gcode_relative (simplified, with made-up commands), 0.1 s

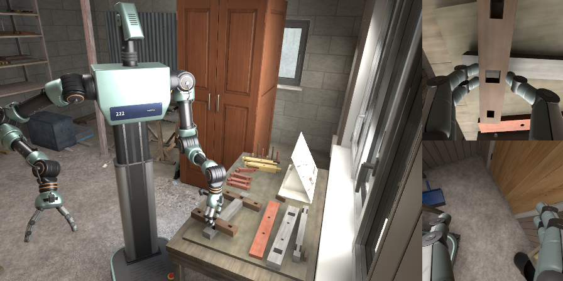R 378 -389 199, 59 -5 -80, 21 -95 22, 126, tips 0 -75 146, 12 74 147, -12 74 147. L 431 245 88, 1 -1 -100, -50 87 -1, 36, tips 0 27 145, 12 -26 147, -12 -26 147. Base. Camera 1315 -226 915, -82 41 -40, 44 90 3

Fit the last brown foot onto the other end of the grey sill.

T2 G91 G1 X0.3 Y0.0 Z-1.8 A-0.2 B0.2 C0.0 S21.2
